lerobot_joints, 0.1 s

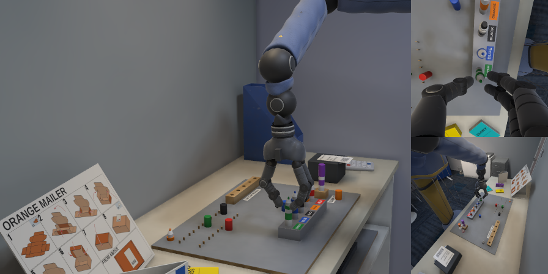R joints 95 39 -118 116 -66 -4 1, 626 -194 111, -6 1 -100, -95 29 6, 24, tips 0 -24 176, 15 25 178, -15 22 177. Torso joints 886. Base. Camera 586 1161 603, 18 -96 -23, -98 -18 -3
{"j1.pos": 94.8, "j2.pos": 39.0, "j3.pos": -118.4, "j4.pos": 115.5, "j5.pos": -65.8, "j6.pos": -3.9, "j7.pos": 1.1, "grip.pos": 16, "thumb_x.pos": 0.0, "thumb_y.pos": -23.6, "thumb_z.pos": 176.0, "index_x.pos": 15.2, "index_y.pos": 24.7, "index_z.pos": 178.5, "middle_x.pos": -15.2, "middle_y.pos": 21.7, "middle_z.pos": 177.3, "t1.pos": 886.2, "forward.pos": 0.0, "left.pos": 0.0, "turn_left.pos": 0.0}

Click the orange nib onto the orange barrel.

{"j1.pos": 95.5, "j2.pos": 39.3, "j3.pos": -117.9, "j4.pos": 116.1, "j5.pos": -66.5, "j6.pos": -3.3, "j7.pos": 1.5, "grip.pos": 17, "thumb_x.pos": 0.0, "thumb_y.pos": -24.8, "thumb_z.pos": 176.6, "index_x.pos": 15.2, "index_y.pos": 24.3, "index_z.pos": 178.4, "middle_x.pos": -15.2, "middle_y.pos": 22.9, "middle_z.pos": 177.4, "t1.pos": 886.3, "forward.pos": 0.0, "left.pos": 0.0, "turn_left.pos": 0.0}
